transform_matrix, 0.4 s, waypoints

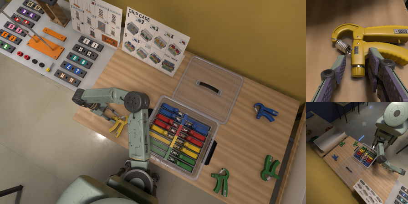R 437 314 32, -3 -71 -70, -100 3 1, 36. Base. Camera 403 15 1090, 22 11 -97, 46 -89 0
matrix: -0.014 -1.000 -0.027 0.437 -0.701 0.029 -0.712 0.314 0.713 0.009 -0.701 0.032; gripper: 0.036
base: 0.000 0.000 0.000

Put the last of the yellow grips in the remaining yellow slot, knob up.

matrix: -0.014 -1.000 -0.027 0.437 -0.701 0.029 -0.712 0.313 0.713 0.009 -0.702 0.032; gripper: 0.013
